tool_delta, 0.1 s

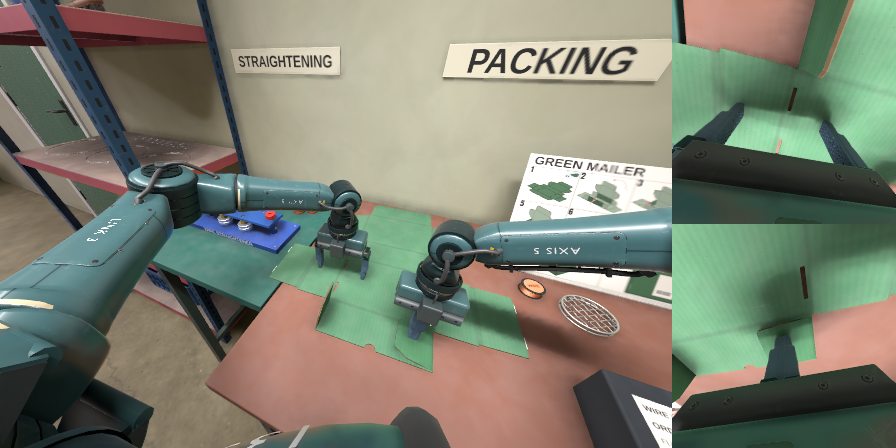R 154 429 234, -11 99 -11, 93 7 -35, 0. L 15 438 409, -1 100 -1, 94 0 -34, 106. Base. Camera 453, 0 59 81, 100 0 0

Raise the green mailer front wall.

R497497473500500500501 L501500510500500500501 B500500500
